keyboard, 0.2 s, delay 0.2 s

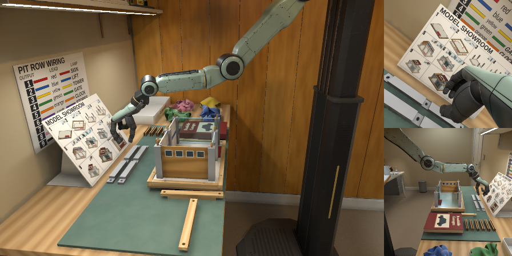R -306 467 1115, 0 100 0, -99 0 14, 27, tips 19 33 148, 31 79 150, 8 80 150, -13 48 79. Base. Camera 581, -1 36 93, 100 3 0

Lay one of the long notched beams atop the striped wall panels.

> a1 f18 x1
